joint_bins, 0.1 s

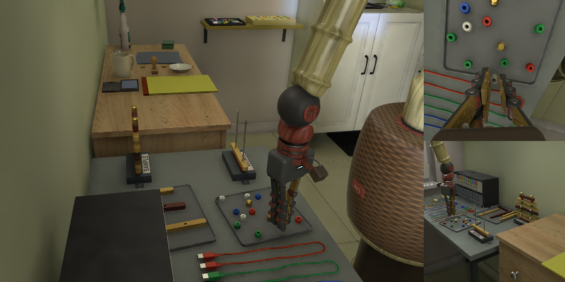R joints -17 13 44 101 0 21 82, 463 134 834, -1 0 -100, -90 -43 1, 13. Torso joints 252. Base. Camera 735 781 1384, -14 -88 -46, -99 14 3

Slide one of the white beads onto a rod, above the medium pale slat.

130 122 124 131 128 135 115 0 128 128 128 128
